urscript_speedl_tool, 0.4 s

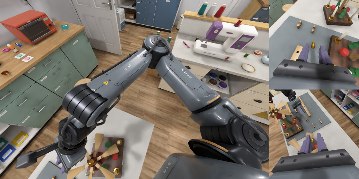R -249 405 -65, -48 72 -50, -72 -1 69, 23. L -408 624 -382, 17 64 75, 98 0 -22, 36. Base. Camera 719, 0 86 51, 100 0 0

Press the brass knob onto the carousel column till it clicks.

speedl(in_tool([0.000, 0.000, 0.000, 0.00, 0.00, 0.00]), a=5) # right
rq_move(193) # right
speedl(in_tool([-0.026, -0.001, 0.085, 0.01, 0.01, -0.01]), a=5) # left
rq_move(159) # left
set_base([0.000, 0.000, 0.000])
